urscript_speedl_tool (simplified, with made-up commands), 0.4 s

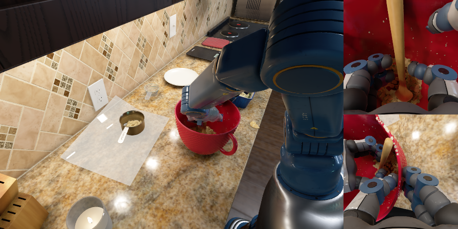R 195 433 582, -51 86 -7, 54 38 75, 1, tips 0 -13 116, 15 11 120, -15 11 120. L 128 481 536, 30 77 56, 94 -14 -31, 22, tips 0 23 107, 15 -22 110, -15 -22 110. Camera 1491, 1 66 75, 100 -1 0

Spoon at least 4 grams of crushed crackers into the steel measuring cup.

right: speedl(in_tool([0.000, 0.000, 0.000, 0.00, 0.00, 0.00]), a=5)
right: rq_move(255)
right: set_thumb([0.000, 0.000, 0.000])
right: set_index([0.000, 0.000, 0.000])
right: set_middle([0.000, 0.000, 0.000])
left: speedl(in_tool([0.001, 0.003, 0.002, 0.00, 0.00, 0.00]), a=5)
left: rq_move(230)
left: set_thumb([0.000, -0.011, 0.000])
left: set_index([0.000, 0.012, 0.000])
left: set_middle([0.000, 0.012, 0.000])
